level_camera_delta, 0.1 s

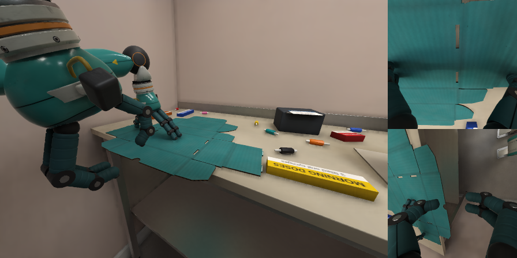R -104 108 180, 20 92 33, -49 38 -78, 44, tips 0 -31 130, 12 30 131, -12 30 131. L -138 164 436, 10 99 12, -84 2 54, 126, tips 0 102 125, 12 -102 129, -12 -102 129. Base. Head 22 19. Camera 162, 0 32 95, 100 0 0

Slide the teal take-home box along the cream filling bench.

R500500501500500500501t500500500i500500500m500500500 L480509476500499503500t500500501i500505503m500500500 B500500500 E499500
